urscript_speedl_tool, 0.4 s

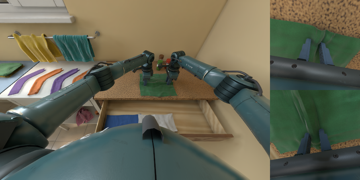R 245 480 480, -1 100 0, 0 0 100, 21. L 75 480 478, 1 100 0, 1 0 100, 22. Base. Camera 1273, 0 76 65, 100 0 0

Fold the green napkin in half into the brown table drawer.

speedl(in_tool([0.000, 0.001, 0.000, 0.00, 0.00, 0.00]), a=5) # right
rq_move(219) # right
speedl(in_tool([0.000, -0.001, 0.000, 0.00, 0.00, 0.00]), a=5) # left
rq_move(218) # left
set_base([0.000, 0.000, 0.000])
